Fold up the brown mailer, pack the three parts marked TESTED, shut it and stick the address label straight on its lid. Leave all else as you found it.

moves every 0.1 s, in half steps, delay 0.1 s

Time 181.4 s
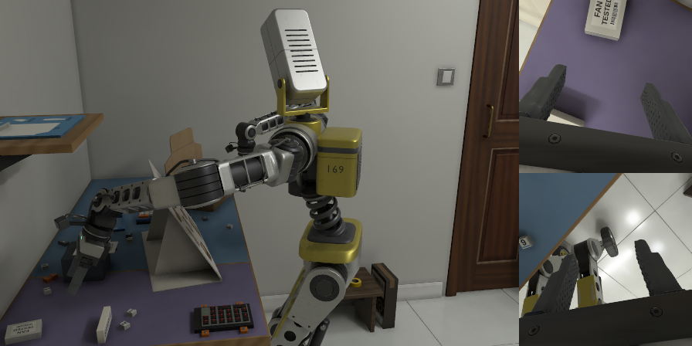C517 R488645678500600500543500590060e546577719 L383646506450585481465500594079e467575479

hold
hold
hold
hold
L471502487
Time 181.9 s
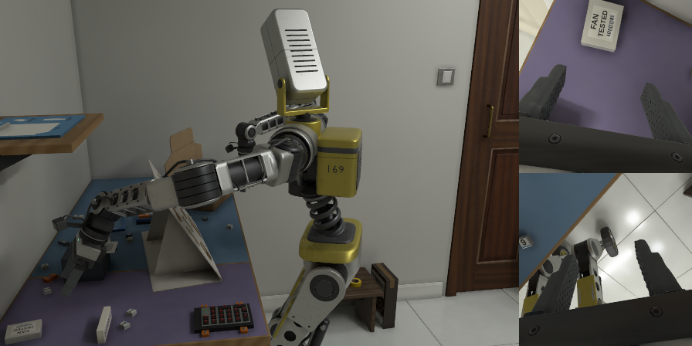C517 R488645678500600500543500590060e546577719 L382646506449584481466500594079e467575479

L442504474
L429506467
L428506466
L432514467
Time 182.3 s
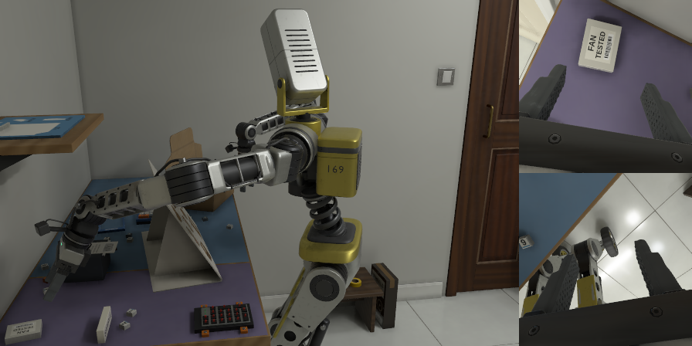C517 R488645678500600500543500590060e546577719 L372647501449584481466500594079e462576484

L439528471
L464550483e466524539
L488568495
L499568499
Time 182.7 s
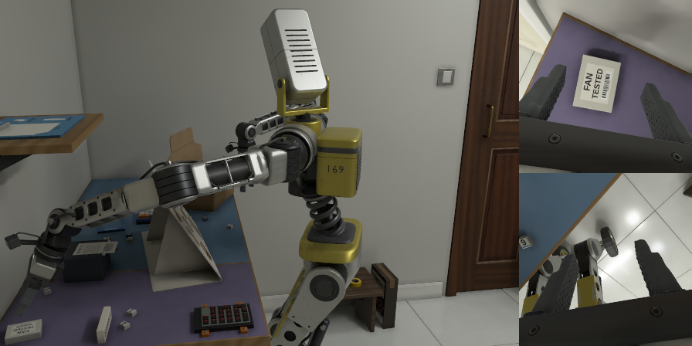C517 R488645678500600500543500590060e546577719 L360653495449584481466500594079e454580493

L500560500
L500548500
L500534500500502500474
L501516501
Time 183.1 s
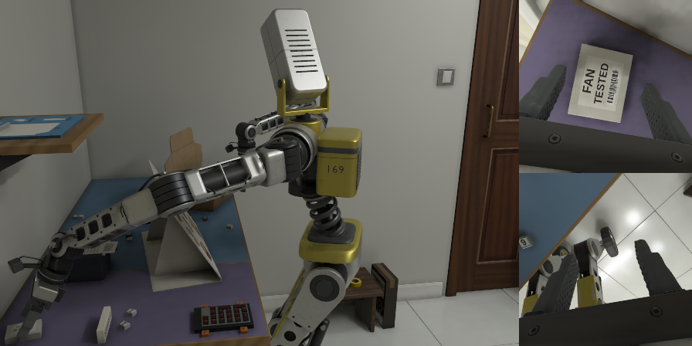C517 R488645678500600500543500590060e546577719 L360667495449584481466500594079e451587497

L503504500500500500500
L500500500500500500496
hold
hold
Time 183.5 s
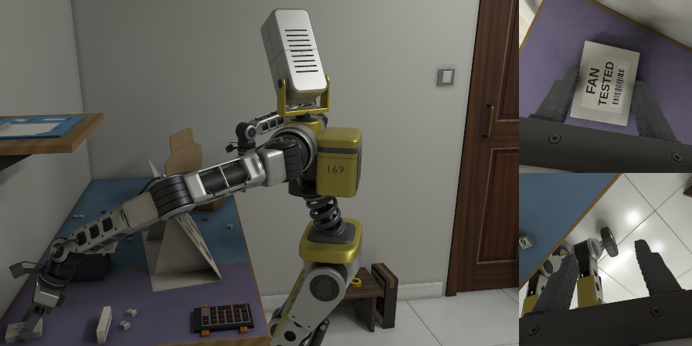C517 R488645678500600500543500590060e546577719 L360669495449584482466500594055e451588498

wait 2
L500496500
L500466500
L503432500
L523414508501500499500e525442458
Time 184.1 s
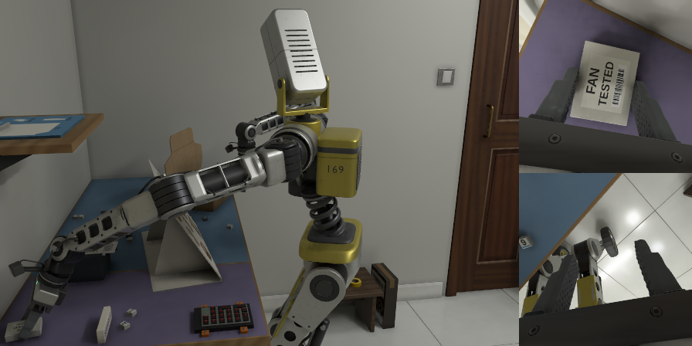C517 R488645678500600500543500590060e546577719 L360664495449584482466500594055e453584495

L546412518501502496500
L580434531503504491500
L612458541504504487500
L626468546505506483500
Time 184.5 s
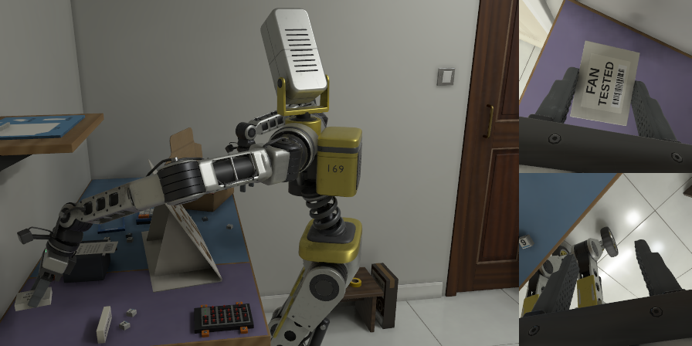C517 R488645678500600500543500590060e546577719 L373647500452586484468500595055e464575482

L628470548506506479500
L630466545509506470500
L629458541510508463500
L613436537509514467500
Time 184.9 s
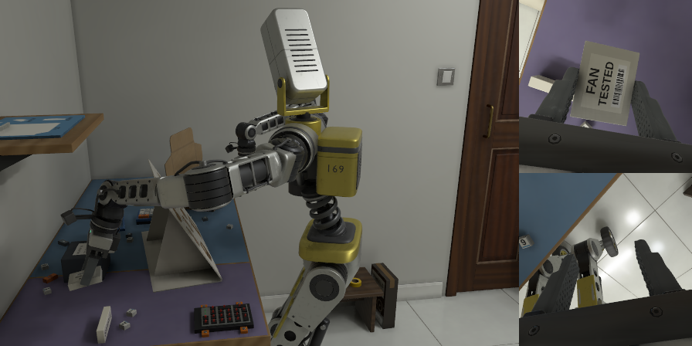C517 R488645678500600500543500590060e546577719 L398641509464593490472500596055e475575474

L595412533506516473500
L570392527502518483500
L549378524501522493500
L539376531500524497500
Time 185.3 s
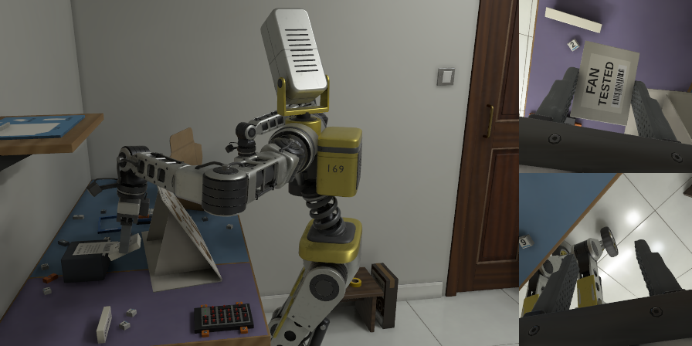C517 R488645678500600500543500590060e546577719 L419622516481598497483500599055e482575470

L540384545500528497500e483462512
L544410573500536500500e472454521
L550440601500542500500e466448528
L553468620500544500500
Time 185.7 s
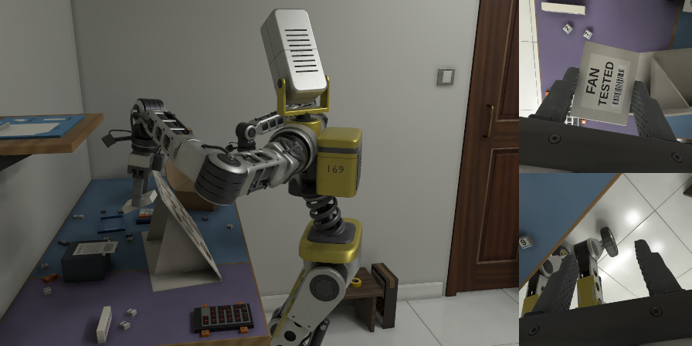C517 R488645678500600500543500590060e546577719 L429597530481598502510500600055e477565474

L551482627501544501500
L550488628501544501500
L548488621503542500500e451442564
L542492602503536500500e463450558
